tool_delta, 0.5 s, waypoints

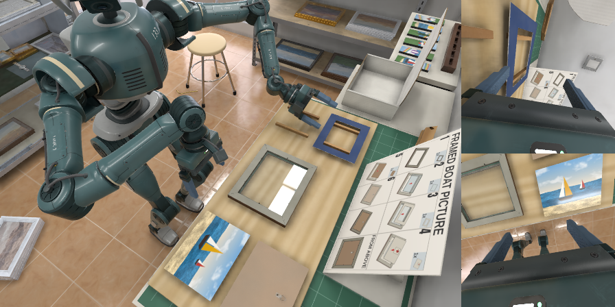R -71 611 419, 13 99 -8, -53 0 -85, 110. L 322 701 737, 83 26 -50, 22 -97 -14, 110. Base. Camera 792, -1 78 63, 100 2 0

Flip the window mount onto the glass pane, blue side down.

R500500500 L498487512492499501500 B500500500
